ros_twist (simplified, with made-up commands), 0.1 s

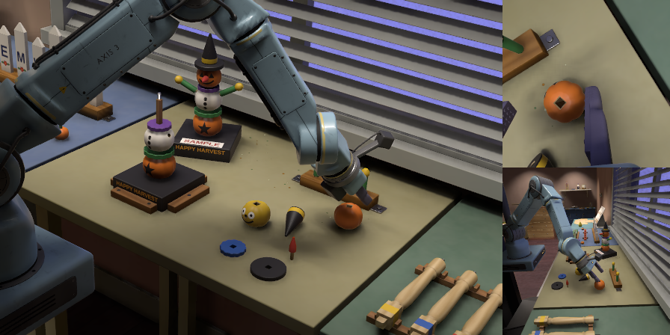R 590 -375 81, 61 -22 -76, -34 -94 -1, 71. Camera -616 -949 817, 73 50 -46, 58 -81 5

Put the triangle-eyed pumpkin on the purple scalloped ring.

twist: {linear: {x: 0.006, y: 0.004, z: -0.051}, angular: {x: 0.00, y: 0.00, z: 0.00}}
gripper: {position: 0.072}
